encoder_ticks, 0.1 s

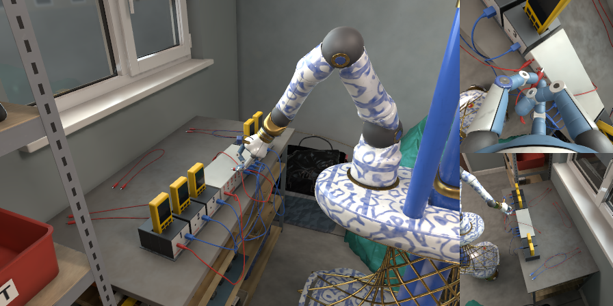R joints -64 35 -62 138 118 38 -30, 498 114 911, 55 24 -80, 45 -89 5, 11, tips 0 -6 142, -18 -10 95, -5 14 146. Torso joints 528. Base. Camera 48 1006 1501, 42 -78 -47, -89 -46 -4
1317,2444,1347,3618,3388,2479,1702,11,0,-6,142,-18,-10,95,-5,14,146,528,0,0,2048

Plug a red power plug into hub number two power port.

1484,2463,1415,3611,3337,2620,1773,9,0,8,132,-18,-10,95,3,-9,136,528,0,0,2048
